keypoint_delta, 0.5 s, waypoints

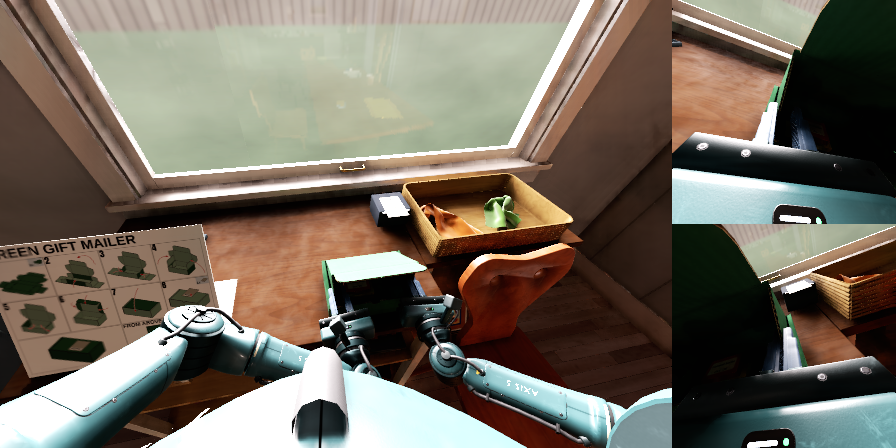R 191 521 362, -11 9 99, 99 8 10, 2. L 4 524 321, -20 11 97, 97 -9 21, 20. Base. Camera 613, 0 67 74, 100 0 0

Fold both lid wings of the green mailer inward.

R500502500506504501497503500 L444442483526563483533558494 B500500500
